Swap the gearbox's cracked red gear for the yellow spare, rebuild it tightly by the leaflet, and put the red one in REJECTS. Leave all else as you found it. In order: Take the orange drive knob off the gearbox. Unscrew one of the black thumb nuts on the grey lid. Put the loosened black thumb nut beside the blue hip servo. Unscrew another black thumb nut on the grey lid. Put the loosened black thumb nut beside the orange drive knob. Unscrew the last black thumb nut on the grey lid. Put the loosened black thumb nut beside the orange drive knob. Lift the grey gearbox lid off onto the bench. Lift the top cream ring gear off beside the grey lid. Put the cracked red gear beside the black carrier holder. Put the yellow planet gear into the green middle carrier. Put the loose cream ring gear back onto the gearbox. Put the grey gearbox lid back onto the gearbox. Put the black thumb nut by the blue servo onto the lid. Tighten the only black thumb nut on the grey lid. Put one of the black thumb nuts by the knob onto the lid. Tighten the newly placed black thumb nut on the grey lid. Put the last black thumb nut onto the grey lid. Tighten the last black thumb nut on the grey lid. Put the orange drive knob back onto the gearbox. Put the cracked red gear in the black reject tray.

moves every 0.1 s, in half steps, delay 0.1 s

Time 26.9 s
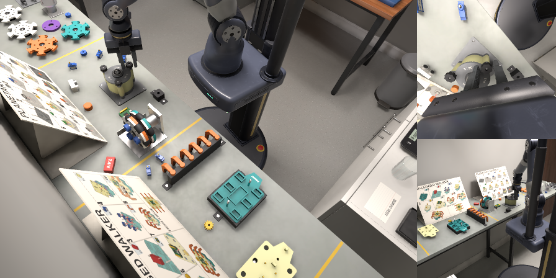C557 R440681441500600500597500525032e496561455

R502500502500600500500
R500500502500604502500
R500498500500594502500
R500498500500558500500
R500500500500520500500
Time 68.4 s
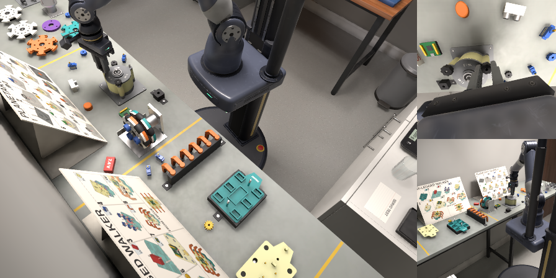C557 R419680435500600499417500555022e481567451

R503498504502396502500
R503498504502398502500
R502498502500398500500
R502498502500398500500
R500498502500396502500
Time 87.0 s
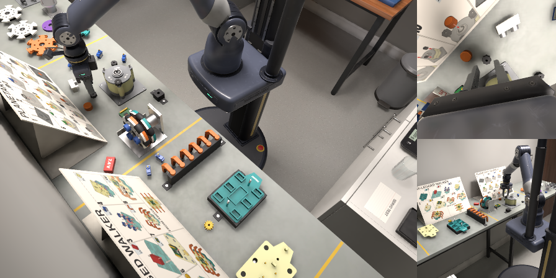C557 R409687420500600500471500596036e471575443

R527462501500600500500
R531464500500602500500
R533466499500602500500
R535470499498604500500
R539476500498604500500
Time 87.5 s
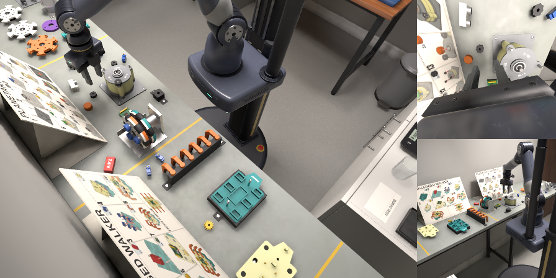C557 R416676420500600500560500580036e480569445

R541478500500602500500
R543480499500600500500
R543484501500598500500
R543490501500584500500
R541496500500566498500
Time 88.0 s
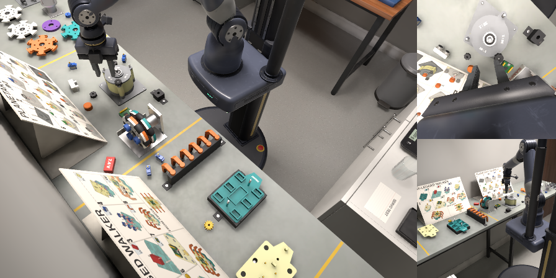C557 R428671420499600500600501495036e491563447

R531506500498540498500
R518514500500518500500
R508512500500506500500
R504508499
hold
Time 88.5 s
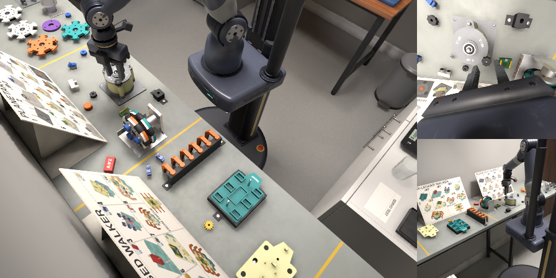C557 R435672419500600500593500462036e494562448

hold
hold
R500504502
R500510502
R500522502500502500500
R500530502
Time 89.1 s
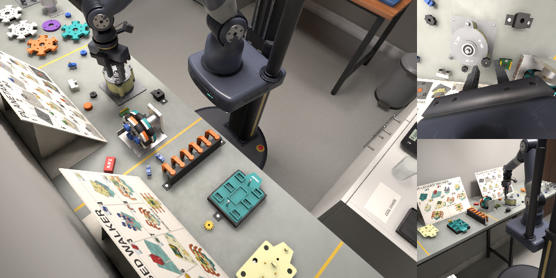C557 R435674419500600500593500462036e493562447

R500528502
R500520502
R500512500
hold
hold
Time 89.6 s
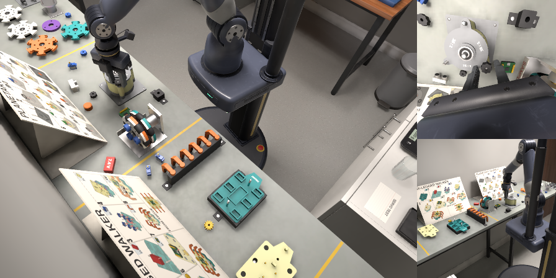C557 R435680419500600500592500462036e490564446

R500500502500500500464
hold
hold
hold
R502500500500494500500
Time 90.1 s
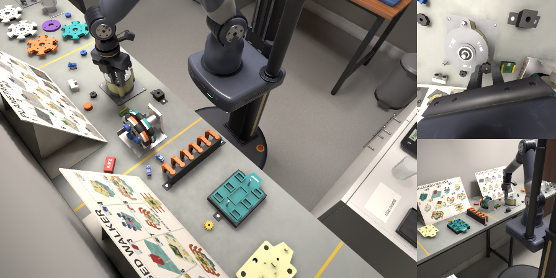C557 R434681419500600500592500462022e489564446

R502500500500456500500
R502500500500414500500
R502500500500396500500
R502498502500392500500
R502498502500392500500
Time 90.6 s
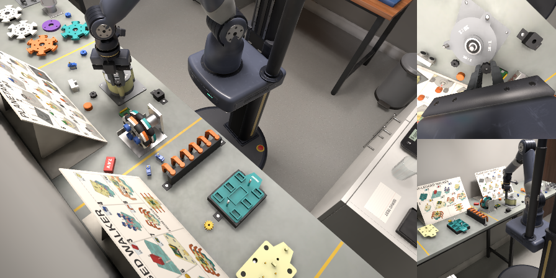C557 R434681419500600500599500513022e490564446

R502498502500392500500
R502498500500394500500
R502500500500394500500
R502498500502394500500
R502498502502392500500
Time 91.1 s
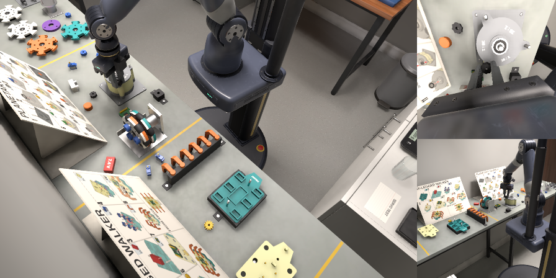C557 R434681419500600500541500591022e490564446

R502500502502392500500
R502500502502392500500
R502500502502394500500
R502500502502394500500
R502498502502396500500
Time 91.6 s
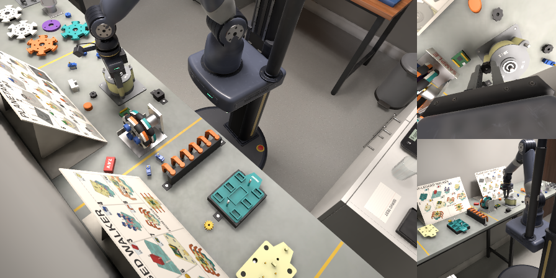C557 R434681419500600499443500582022e490564446

R502498502502394500500
R502500502502392500500
R502500502500392500500
R502500502500394500500
R502498502500394500500
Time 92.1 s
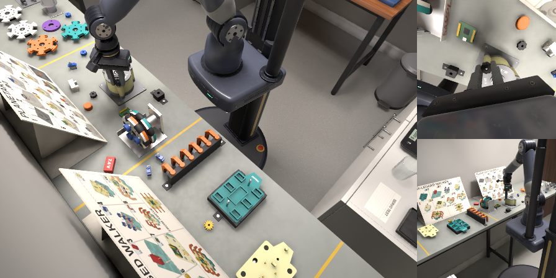C557 R434681419500600500400500495022e489564446

R502498502500392500500
R502498502500394500500
R502498502500392500500
R500500502500396500500
R500500502500394500500
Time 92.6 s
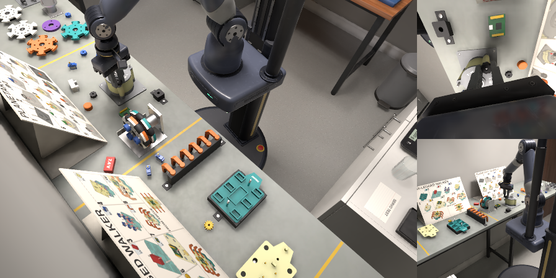C557 R434681419500600500452500412022e490564446

R500500502500402500500
R502500500500440500500
R502500500500478500500
hold
hold
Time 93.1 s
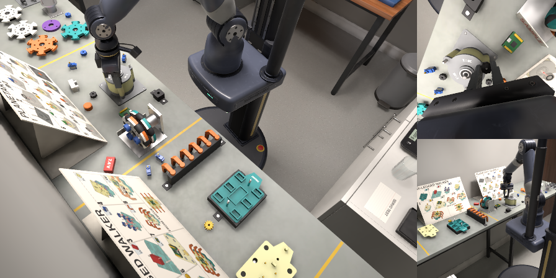C557 R434681419500600500518500402022e490564446

R500500502500500500510
hold
hold
hold
R500498500500508500500
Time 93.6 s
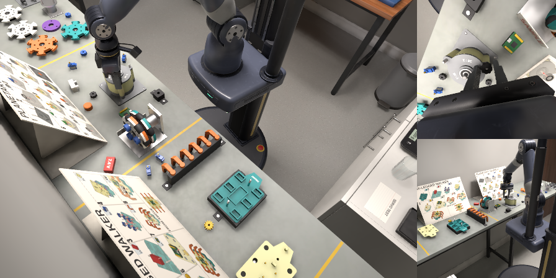C557 R435681420500600500518500402032e489564446

R500498500500544500500
R502498500500584502500
R502500502500600502500
R500500502500602500500
R498500502498604500500
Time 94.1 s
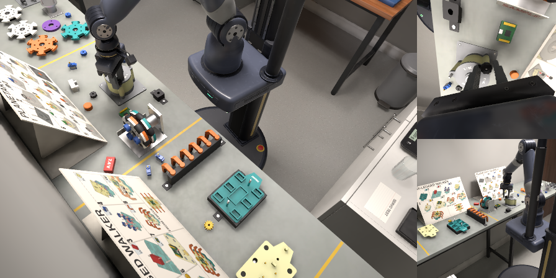C557 R435681419500600500467500406032e490564446

R500498500500604500500
R502498502500602500500
R500500502500602500500
R500500502500602500500
R500500500500604500500
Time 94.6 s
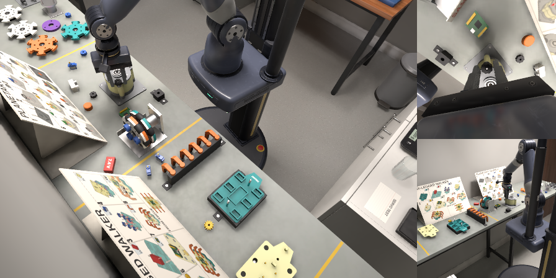C557 R435681420500600500403500475032e490564446

R500498500500602500500
R500498500500602500500
R502500502500602500500
R502500502500602500500
R500498502498602502500
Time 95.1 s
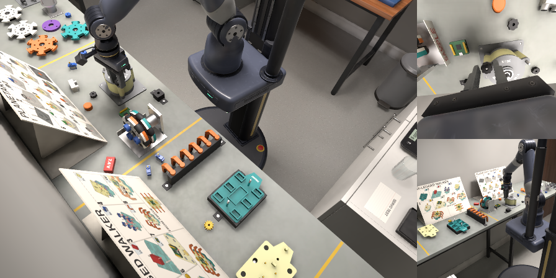C557 R435681419500600500426500567032e489564446

R500498502498602502500
R500500502500602500500
R500500500500602500500
R500500500500602500500
R500498502500602500500
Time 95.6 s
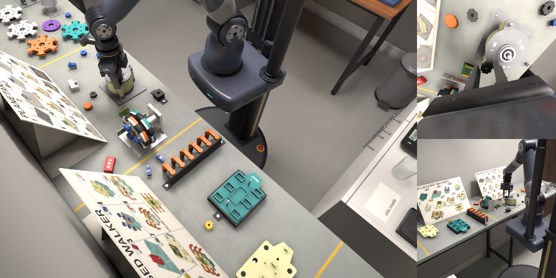C557 R435681419500600500515500599032e490564446

R500498502498604500500
R500500500498604500500
R500500500500602500500
R500500500500602500500
R502498502500602500500
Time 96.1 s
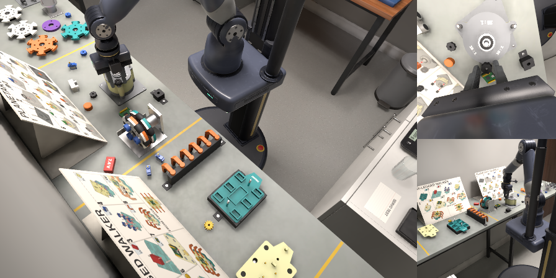C557 R434681419500600500590500543032e489564446

R502498502500602500500
R500500502500602500500
R500500502500594500500
R500500500500558502500
R500498500500520502500
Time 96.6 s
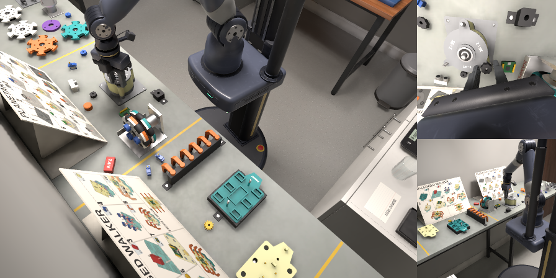C557 R435681419500600500587500451032e489564446

R500498502500504500500
R500500502500500500468
hold
hold
hold
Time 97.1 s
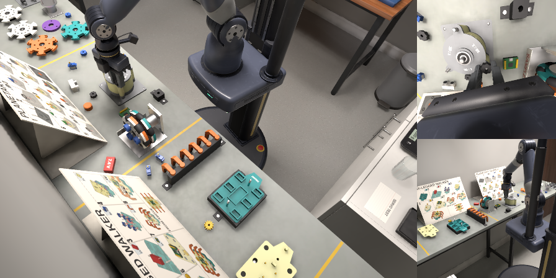C557 R434681419500600500582500443023e490564446

R502498502500492500500
R502498502500456500500
R502498502500418500500
R502498502500400500500
R502498502500398500500
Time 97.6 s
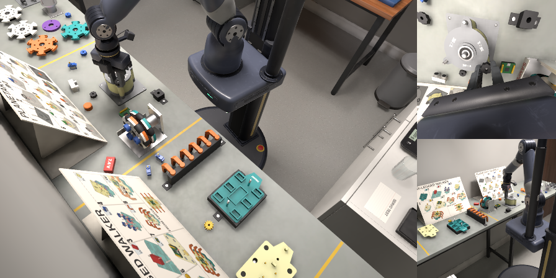C557 R434681419500600500596500472022e490564446

R502498502500398498500
R502498502500396498500
R502498502500396500500
R502498502502398500500
R502498502502398500500
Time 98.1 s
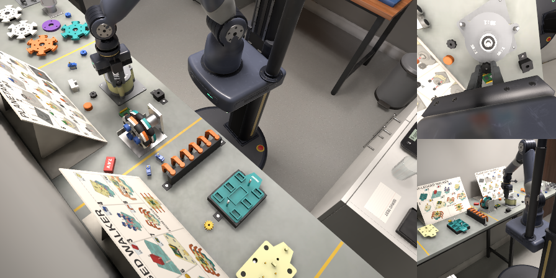C557 R434681419500600500576501565022e490564446

R502498502502398500500
R502498502502398500500
R502498502502396500500
R502498502502398500500
R502498502502396500500
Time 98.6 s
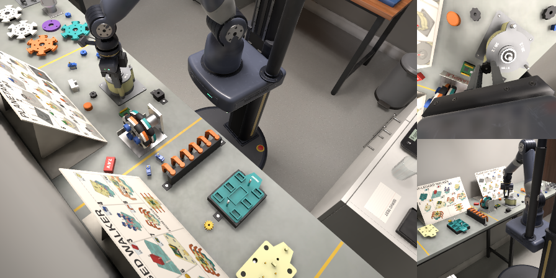C557 R434681419500600499489501599022e490564446

R502498502502398500500
R502498502502398500500
R502498502502398500500
R502498502502396502500
R502498502502396502500
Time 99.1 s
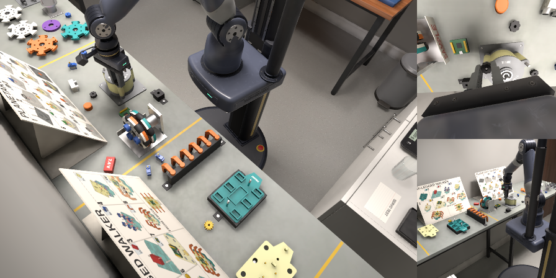C557 R434681419500600499411501547022e490564446

R502498502502398502500
R502498502500398502500
R502498500500398500500
R502498500500398500500
R502498500500398500500
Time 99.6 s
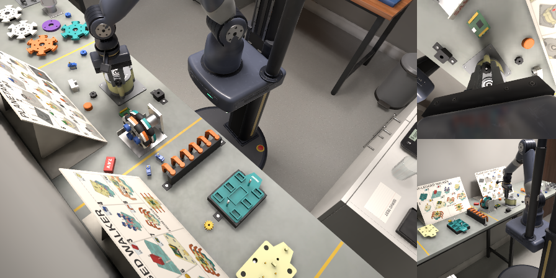C557 R434681419500600500412500452022e490564446

R502498502500398500500
R502498502500398500500
R502498502500396500500
R502498502500404500500
R502498502500442500500
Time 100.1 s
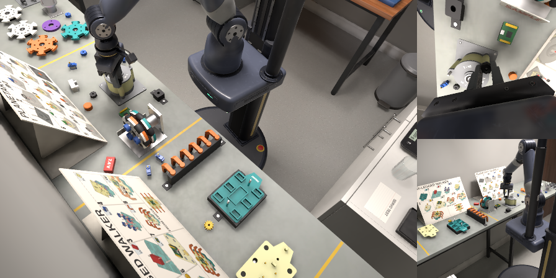C557 R434681419500600500492500400022e490564446

R502498502500480500500
hold
hold
R502498502500502500510
hold
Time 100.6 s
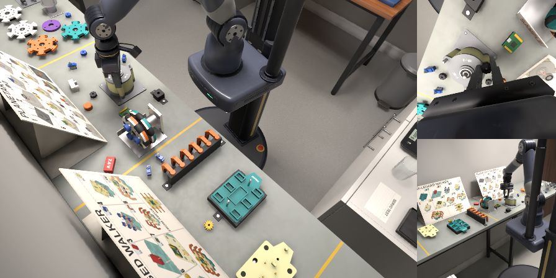C557 R434681419500600500518500402022e490564446

hold
hold
R500500500500508500500
R500500500500544500500
R500500500500582500500
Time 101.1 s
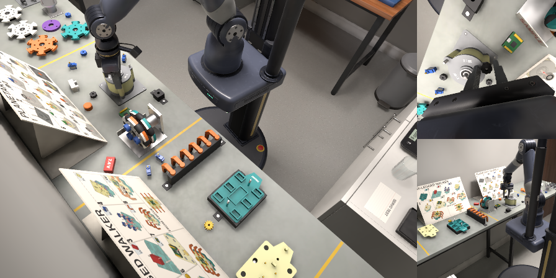C557 R435681419500600500515500401032e490564446

R500498502500600500500
R500498502500600502500
R500500502500602502500
R500500500500604500500
R500500500500604500500
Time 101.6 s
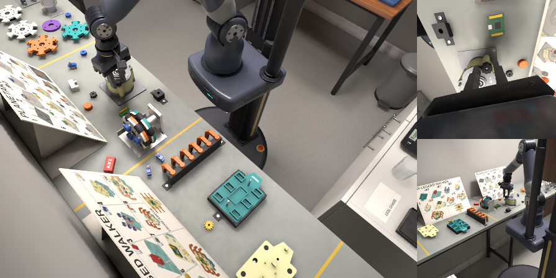C557 R435680419500600500441500419032e490564446

R500498502500602500500
R500498502498602500500
R500498502498602500500
R502500502500602500500
R502500500500602500500
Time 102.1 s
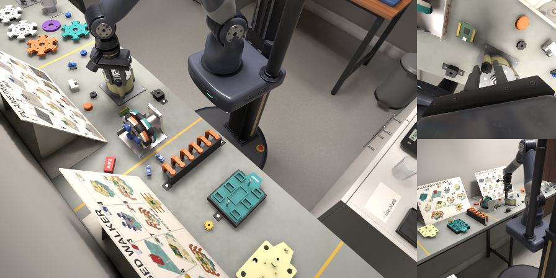C557 R434680419500600500400500505032e490564446

R500500500500602500500
R500500502500604500500
R500498502500602500500
R500498500500602500500
R500500500500604500500
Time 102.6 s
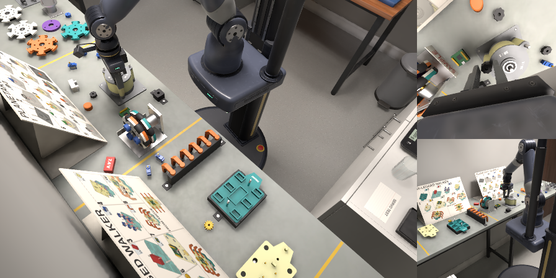C557 R435681419500600500457500590032e490564446

R500500502500602500500
R500498502498602500500
R500498502498602502500
R502500502500604500500
R502500500500602500500
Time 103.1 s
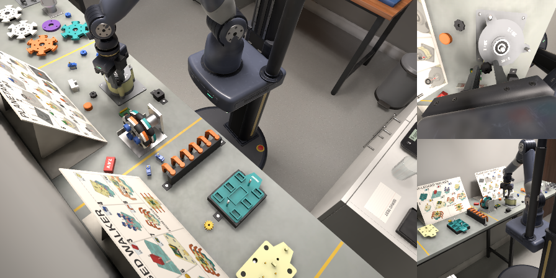C557 R434680420500600500551500586032e490564446

R500500500500602500500
R500498502500602500500
R500498502500604500500
R500500500500602500500
R500500500500602502500
